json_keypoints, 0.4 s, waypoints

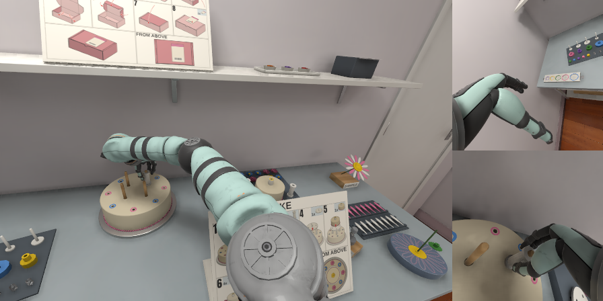R 588 -535 138, 0 -3 -100, 4 -100 3, 30, tips 13 18 105, 20 60 106, 5 61 105. L 408 365 507, 0 0 -100, -100 0 0, 81, tips 13 10 103, 18 -89 104, 3 -90 105. Base. Head -66 27. Camera 78 -84 615, 32 -81 -48, -91 -41 8
{"right": {"points": [588.3, -531.2, 258.2, 587.4, -510.1, 137.5, 589.4, -560.0, 139.1], "thumb": [13.3, 17.7, 104.9], "index": [20.2, 59.8, 105.7], "middle": [4.6, 60.7, 105.2]}, "left": {"points": [407.9, 364.5, 627.1, 357.9, 364.8, 506.9, 458.5, 364.8, 507.2], "thumb": [12.7, 10.3, 103.3], "index": [17.8, -89.1, 104.3], "middle": [3.4, -89.5, 105.2]}, "base": [0.0, 0.0, 0.000], "head": [-1.149, 0.468]}

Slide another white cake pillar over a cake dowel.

{"right": {"points": [588.6, -531.4, 257.6, 587.6, -503.6, 136.6, 590.1, -566.9, 138.6], "thumb": [13.3, 11.1, 104.9], "index": [20.2, 67.7, 105.7], "middle": [5.1, 67.7, 105.1]}, "left": {"points": [408.1, 364.1, 627.8, 357.9, 364.1, 507.8, 458.5, 364.0, 507.9]}, "base": [-0.2, -0.1, 0.001], "head": [-1.148, 0.468]}
